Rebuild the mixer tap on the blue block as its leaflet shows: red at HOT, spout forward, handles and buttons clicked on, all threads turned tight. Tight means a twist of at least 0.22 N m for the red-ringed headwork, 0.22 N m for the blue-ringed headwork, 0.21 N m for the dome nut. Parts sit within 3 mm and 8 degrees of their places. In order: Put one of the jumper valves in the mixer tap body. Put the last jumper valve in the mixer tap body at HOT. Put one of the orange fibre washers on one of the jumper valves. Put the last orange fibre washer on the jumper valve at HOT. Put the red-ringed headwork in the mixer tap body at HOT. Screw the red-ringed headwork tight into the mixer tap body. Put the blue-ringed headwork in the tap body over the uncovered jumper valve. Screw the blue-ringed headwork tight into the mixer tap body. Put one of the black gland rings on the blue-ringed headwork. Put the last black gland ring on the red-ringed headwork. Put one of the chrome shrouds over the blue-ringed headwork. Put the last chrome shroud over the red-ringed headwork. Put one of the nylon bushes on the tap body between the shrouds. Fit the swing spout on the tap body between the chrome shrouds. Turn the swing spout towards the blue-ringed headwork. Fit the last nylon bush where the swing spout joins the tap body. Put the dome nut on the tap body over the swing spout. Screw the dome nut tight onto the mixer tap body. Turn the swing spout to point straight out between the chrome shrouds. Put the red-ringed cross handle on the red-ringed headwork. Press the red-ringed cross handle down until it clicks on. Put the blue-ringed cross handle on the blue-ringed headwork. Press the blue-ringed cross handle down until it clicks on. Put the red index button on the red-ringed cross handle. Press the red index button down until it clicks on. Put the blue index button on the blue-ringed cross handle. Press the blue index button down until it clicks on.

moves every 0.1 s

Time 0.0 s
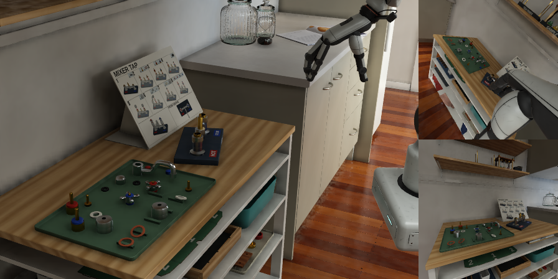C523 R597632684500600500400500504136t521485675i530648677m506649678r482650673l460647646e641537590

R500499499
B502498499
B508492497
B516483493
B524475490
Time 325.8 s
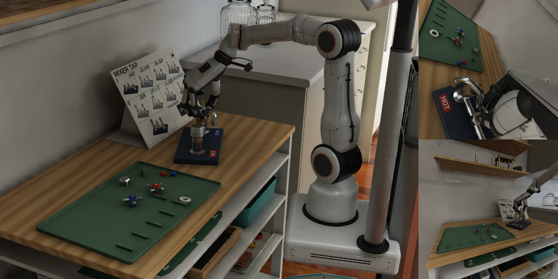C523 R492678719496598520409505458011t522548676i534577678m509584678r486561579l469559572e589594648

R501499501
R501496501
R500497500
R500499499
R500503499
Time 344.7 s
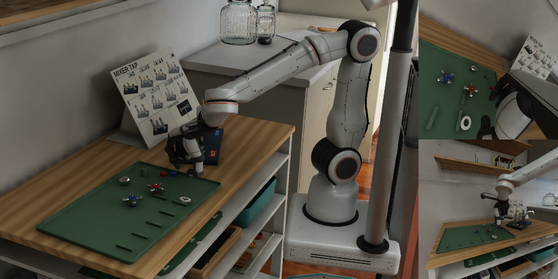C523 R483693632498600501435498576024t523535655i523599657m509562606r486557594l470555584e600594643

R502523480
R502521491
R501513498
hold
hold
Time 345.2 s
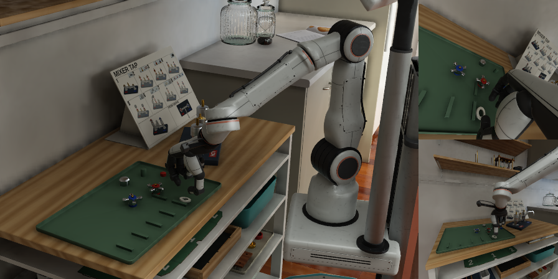C523 R483702626499600500435500576024t523535655i523598657m509562606r486557594l470555584e595594641

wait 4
R501499501
hold
hold
R500500501
R501503502498500503500t500502499i500498499
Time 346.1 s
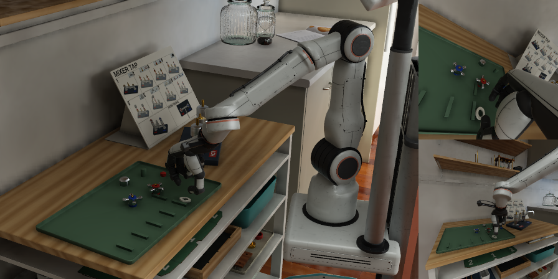C523 R483702626499600499435500576024t523535655i523598657m509562606r486557594l470555584e596594641

R502509502493498507500t501505498i501494498m500500497r500500498l500501498
R503515503491497509500t500502499i500498499m500500499r499500500l500501500
R503517503492497509500t501505499i501495499m500500497r500500497l501501498
R502516501494498507500t500499501i500502501m500500502r500500501l501500501
R502514501
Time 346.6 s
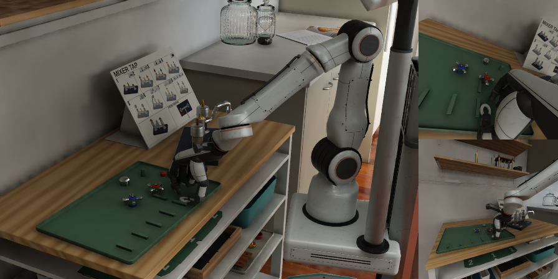C523 R484710626486598486432501573018t524539654i524595656m509561604r486557592l470556583e602594643

R501510501r500500502
R501504500
R501501500t500499500
hold
Rt500498501
Rt500505501i500495500
Rt500504501
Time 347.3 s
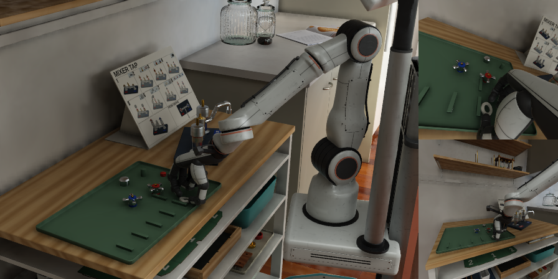C523 R484712626486598485432501573017t524540655i524594657m509562605r486557594l470556584e601594643

Ri500495500
Rt500502500i500495500
Ri501495500
Rt500502500i501495500
Rt500503500i501495500
Rt500500499i500498499
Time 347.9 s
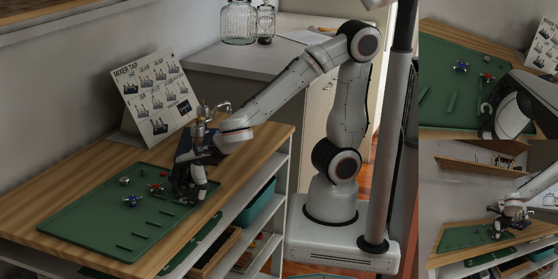C523 R484712626486598486432501573011t524542655i525589658m509561605r486557594l470556584e601594643

Rt500502498i500496497m500500496r500500496l500500497
Rl501500496
R500498501t500504499i500496498m500500495r500500496
R500494501m500500495r500500496l501501496
R500489500i500497499r500500496
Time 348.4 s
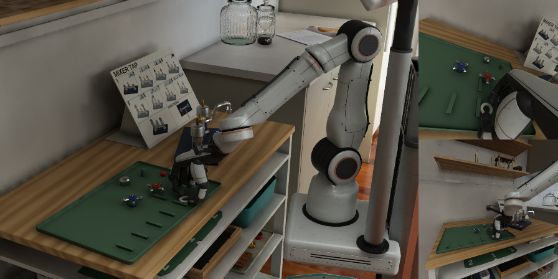C523 R484710626486598486432501573011t524542655i525588656m509562598r486557588l470556579e602594643

R501487500t500503499i500497500m500500496r500501497l500501497
R501490500m500501498r500502498
R500495501
hold
hold
hold
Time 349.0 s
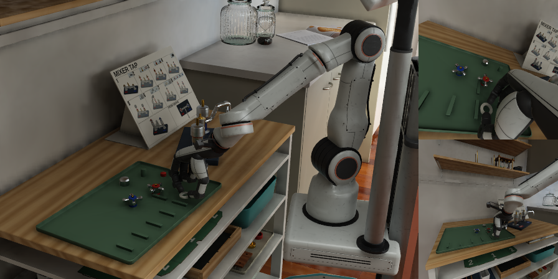C523 R484707626486598486432501573012t524542655i525588657m509562596r486559585l470557577e604594644

R499491504
R497482510
R494476521
R492475531501500499500
R491474539
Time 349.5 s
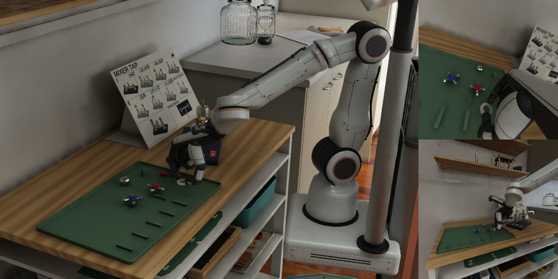C523 R481698635487598486432501573012t524542655i525588657m509562596r486559585l470557577e609595644

R492476542501500499500
R493477545501501499500t501503499i501496498m500500501l500500501
R495478545502501499500t501504499m501500500l500501500
R497480547502500499500t501505499i501495498m500500499r499501499l500500499
R498481547502500499500m500500497r499501498l500501498
